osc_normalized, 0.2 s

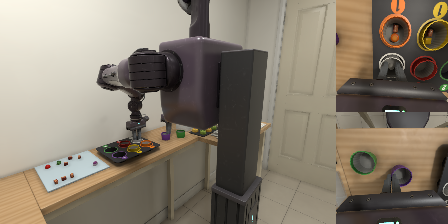R 452 -267 43, -1 7 -100, -3 100 7, 3. L 518 -60 34, 0 0 -100, 3 100 0, 21. Base. Camera -316 565 442, 66 -71 -23, -74 -68 -2

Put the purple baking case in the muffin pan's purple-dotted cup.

[-0.001, 0.000, 0.094, 0.000, 0.000, 0.000, 1.00, -0.009, -0.002, 0.110, 0.000, 0.000, 0.000, 0.63, 0.000, 0.000, 0.000]
